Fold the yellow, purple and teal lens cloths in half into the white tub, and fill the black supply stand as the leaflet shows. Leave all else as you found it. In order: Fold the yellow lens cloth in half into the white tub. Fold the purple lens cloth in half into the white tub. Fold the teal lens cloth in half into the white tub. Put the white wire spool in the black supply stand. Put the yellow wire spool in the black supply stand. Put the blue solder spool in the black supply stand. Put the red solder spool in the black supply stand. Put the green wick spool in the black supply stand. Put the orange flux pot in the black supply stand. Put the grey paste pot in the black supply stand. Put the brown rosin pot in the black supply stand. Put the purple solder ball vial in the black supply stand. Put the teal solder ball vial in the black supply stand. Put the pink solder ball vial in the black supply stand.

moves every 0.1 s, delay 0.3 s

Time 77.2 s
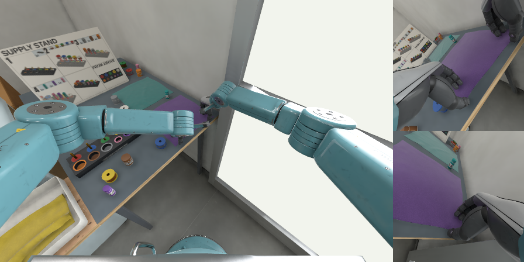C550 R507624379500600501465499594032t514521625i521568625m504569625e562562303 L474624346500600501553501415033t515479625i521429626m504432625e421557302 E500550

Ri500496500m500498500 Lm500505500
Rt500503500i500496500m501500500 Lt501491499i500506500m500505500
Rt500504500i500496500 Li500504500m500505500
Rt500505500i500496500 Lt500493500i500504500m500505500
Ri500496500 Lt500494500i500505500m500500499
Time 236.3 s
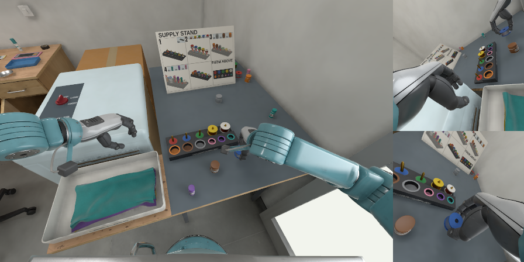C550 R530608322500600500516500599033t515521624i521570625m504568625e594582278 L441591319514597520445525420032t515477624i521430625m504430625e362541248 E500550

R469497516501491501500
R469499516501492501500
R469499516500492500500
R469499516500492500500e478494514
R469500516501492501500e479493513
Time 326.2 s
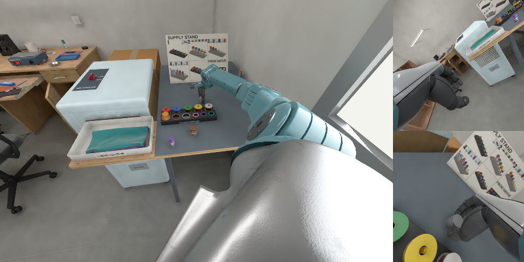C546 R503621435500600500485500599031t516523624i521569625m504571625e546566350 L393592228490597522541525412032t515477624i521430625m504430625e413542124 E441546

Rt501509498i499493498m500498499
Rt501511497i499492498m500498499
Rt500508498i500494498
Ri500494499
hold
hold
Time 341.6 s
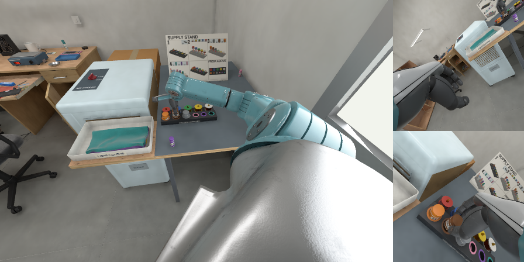C546 R468613397500600500481500598025t516526624i521567626m504566624e543571348 L393592228490597522541525412032t515477624i521430625m504430625e413542124 E441546

R500503500t500512497i499489497
R500504500
R500505500
R500505500
R500505500
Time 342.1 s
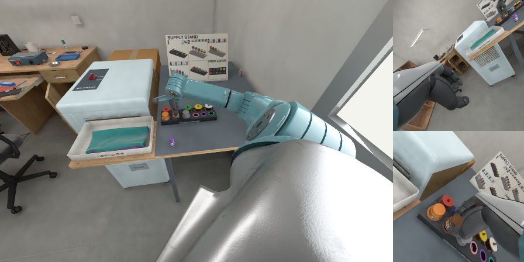C546 R469615397500600500481500598025t515527624i521567626m504566624e543572348 L393592228490597522541525412032t515477624i521430625m504430625e413542124 E441546

R500504500
R500504500
hold
hold
hold
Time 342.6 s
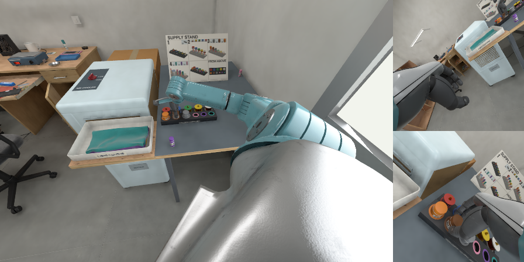C546 R468617397500600500481500598025t515527624i521567626m504566624e542573347 L393592228490597522541525412032t515477624i521430625m504430625e413542124 E441546

Rt501506499i500494499m500499500
Rt500501500i500499500m500499500
Rt500499500i500501500m500501500
Rt500498500i500502500m500502500
Rt500498500i500502500m500503500
Rt500498500i500503500m500503500
Rt500497500i500504500m500503500
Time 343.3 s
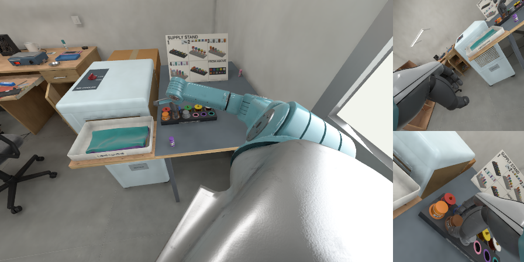C546 R468618397500600500481500598029t515524625i521569626m504567625e543573347 L393592228490597522541525412032t515477624i521430625m504430625e413542124 E441546

Ri500504499
Ri500502499m500502500
hold
Ri500499500
hold
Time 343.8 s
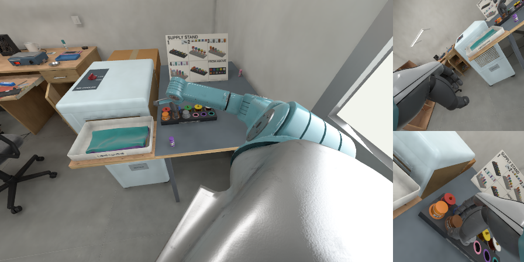C546 R468618397500600500481500598035t515522625i521573626m504571625e542573347 L393592228490597522541525412032t515477624i521430625m504430625e413542124 E441546

hold
R500493500
R500485499
R500479494500499500500
R500478488500498500500
R500484479500496500500
R500492472500495500500e511492501
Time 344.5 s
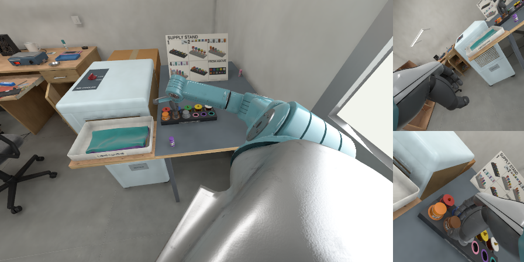C546 R468612396500600500480500598036t515521625i521572625m504572625e543571348 L393592228490597522541525412032t515477624i521430625m504430625e413542124 E441546

R499497468499495500500
R499498468499496500500
R499498468500497500500
R499499468500498500500
R499501468
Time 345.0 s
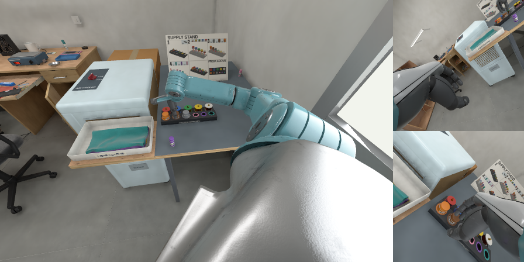C546 R468607381500600500473500596036t515521625i521572625m504572625e548568348 L393592228490597522541525412032t515477624i521430625m504430625e413542124 E441546

R499503468
R499504468
R499506468
R499511473
R500516478
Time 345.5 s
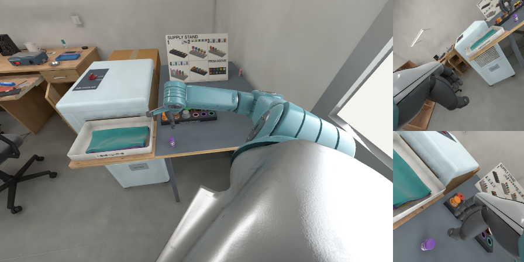C546 R468608366500600501471499596036t515521625i521572625m504572625e548571347 L393592228490597522541525412032t515477624i521430625m504430625e413542124 E441546

R500519487
R500520494
R500517499
R500513500
R500507500
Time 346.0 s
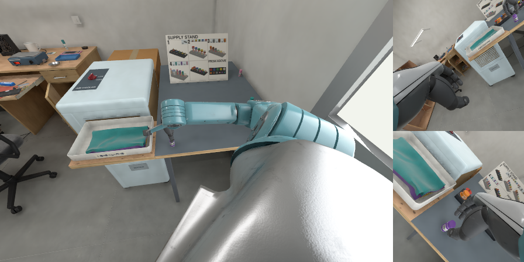C546 R468615355500600500471500596036t515521625i521572625m504572625e547577344 L393592228490597522541525412032t515477624i521430625m504430625e413542124 E441546

hold
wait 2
Rt500507500i500494500m501495501
Rt500512500i500489500m501490501
Rt500513500i500488500m500489500
Rt500503499i500497499m500499499
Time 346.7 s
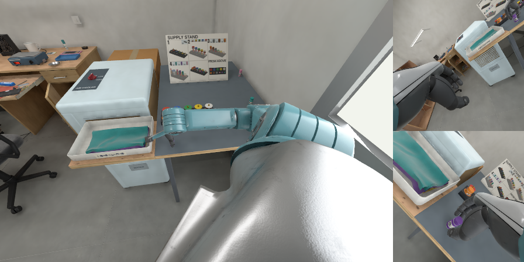C546 R468619354500600500471500596034t515522625i521571626m504571625e548578343 L393592228490597522541525412032t515477624i521430625m504430625e413542124 E441546

Rt501507498i500495499m500497499
Rt501509497i499494498m500498499
hold
hold
Ri500494498
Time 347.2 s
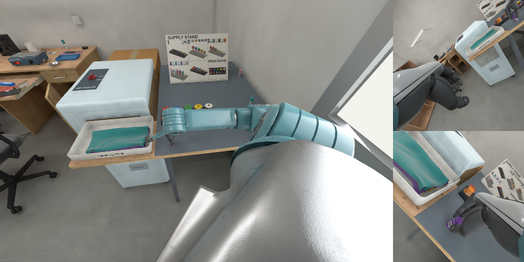C546 R468619354500600500471500596015t515533624i521562625m504563625e548578343 L393592228490597522541525412032t515477624i521430625m504430625e413542124 E441546

hold
hold
hold
hold
Rt501508498m500498499
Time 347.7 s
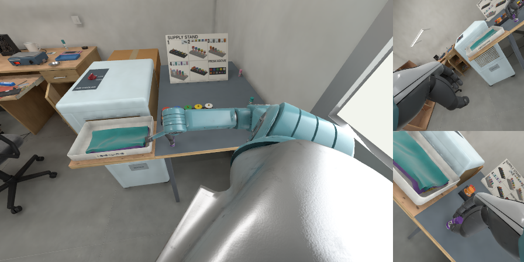C546 R468619354500600500471500596013t515533624i521561625m504562625e548578343 L393592228490597522541525412032t515477624i521430625m504430625e413542124 E441546

hold
hold
Ri499494498
hold
hold
hold
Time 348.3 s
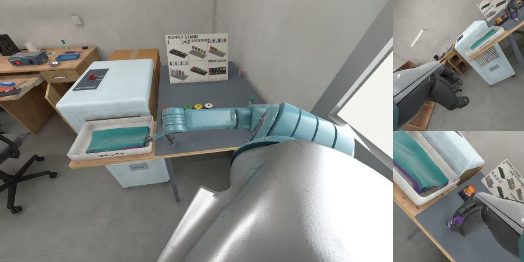C546 R468619354500600500471500596013t515533624i521561625m504562625e548578343 L393592228490597522541525412032t515477624i521430625m504430625e413542124 E441546

R500498500
R500497500
R500495500
R500493500
R500492500e499494504
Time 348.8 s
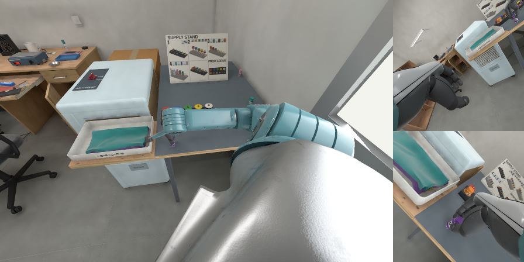C546 R468619354500600500471500596013t515533624i521561625m504562624e548578343 L393592228490597522541525412032t515477624i521430625m504430625e413542124 E441546

R501491501
R505485506500502500500
R510480512500504500500
R516482518500506500500t500509497
R520489522500507499500
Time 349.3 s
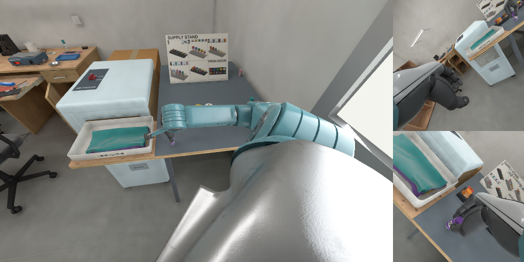C546 R468615355500600500471500596013t515533624i521561625m504562624e548575345 L393592228490597522541525412032t515477624i521430625m504430625e413542124 E441546

R523495524500507499500
R524498524500507500500
R525499523500508500500
R525499523500508500500t500505499i500495499
R524499523500507500500e517482496
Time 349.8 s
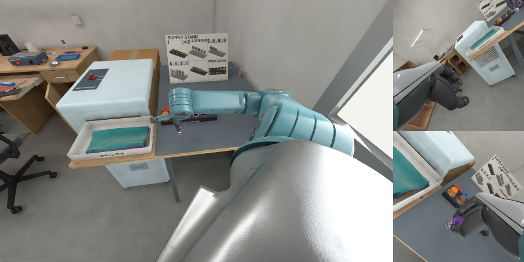C546 R479608367500600500484500599013t514534624i521561625m504562625e557562347 L393592228490597523541525412032t515477624i521430625m504430625e413542124 E441546

R523498522500507500500e517507489
R525499523500508500500e515518486
R525500525501508500500t501508498e513515487
R523500526501507499500t502509498i500494498
R521500526500507499500t502508498i500495498
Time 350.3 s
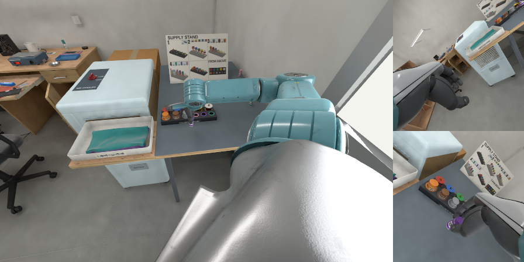C546 R492608379500600500498500600014t514533624i521561625m504562625e566558344 L393592228490597523541525412032t515477624i521430625m504430625e413542124 E441546

R518500528500507500500t501506498
R514500529500507500500i499496499m500499500
R509503526501505500500
R505506520501504499500
R502507515
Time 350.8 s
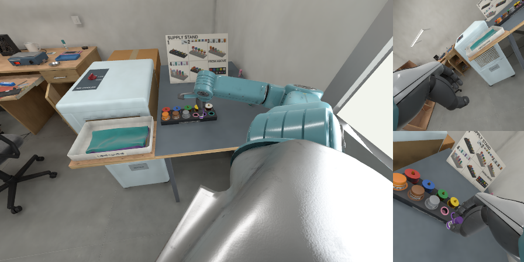C546 R502608392500600499509501600013t514533624i521561625m504562625e568561341 L393592228490597523541525412032t515477624i521430625m504430625e413542124 E441546

R501505511500502500500e496493505
R501504507e498495503
R500503504e499496502
R500502502
hold
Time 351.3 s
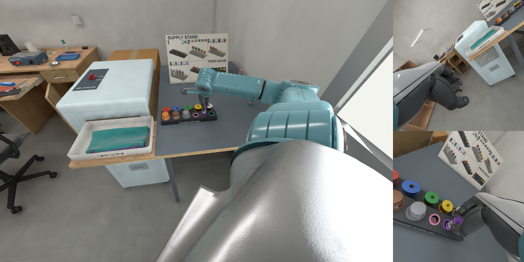C546 R504611402500600500515500599013t514534624i521562625m504563625e566558344 L393592228490597522541525412032t515477624i521430625m504430625e413542124 E441546

hold
hold
R499501499502500499500
R498502499503500498500
R498502499503500498500
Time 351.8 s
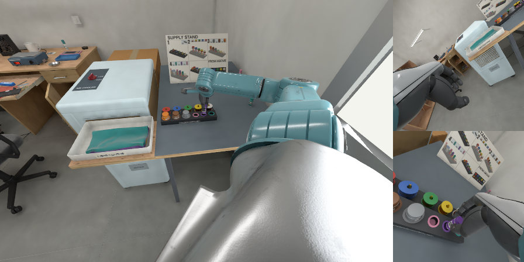C546 R504611402500600500515500599013t514534624i521562625m504563625e566557344 L393592228490597522541525412032t515477624i521430625m504430625e413542124 E441546

R498502499502500498500
R499502499
R500501500501500499500
R500501500
R500500500500500500500
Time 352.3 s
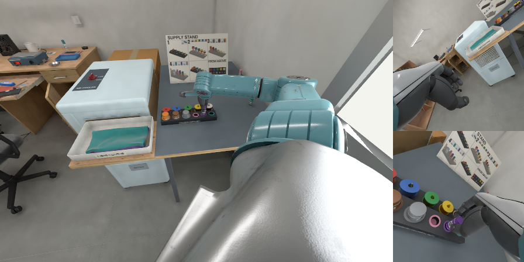C546 R503612402503600504515496599013t514534624i521561625m504563625e565556345 L393592228490597522541525412032t515477624i521430625m504430625e413542124 E441546

hold
hold
Rt501505499i500494498m501498499
R500501500
R500502500
R500502500
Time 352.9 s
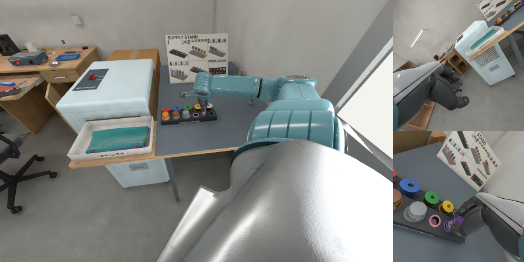C546 R503613402504600504515495599013t514534624i521561625m504563625e565556345 L393592228490597522541525412032t515477624i521430625m504430625e413542124 E441546

R500502500
R500503500
R500504500
R500505500
R500505500
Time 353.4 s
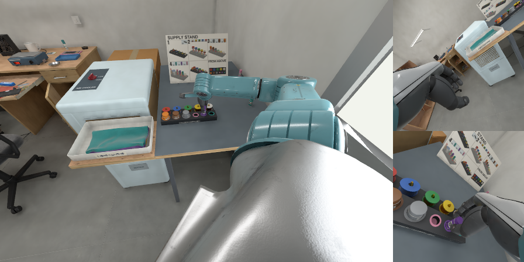C546 R503614402504600504515495599014t514533624i521561625m504562625e564556345 L393592228490597522541525412032t515477624i521430625m504430625e413542124 E441546

R500505500
R499504500
R499503500
hold
hold
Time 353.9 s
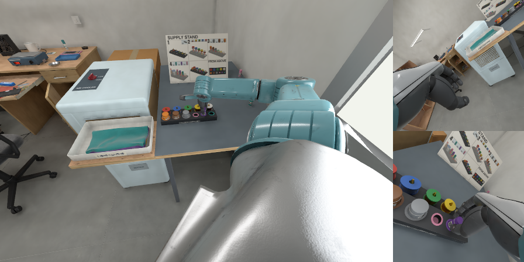C546 R503616402504600504515495599014t514533624i521561625m504562625e564557345 L393592228490597522541525412032t515477624i521430625m504430625e413542124 E441546

hold
Rt501503499i500498499m500499500
Rt500499500i500499500m500499500
Ri500501500m500501500
Rt500498500i500502500m500502500
Rt500498500i500503500m500503500
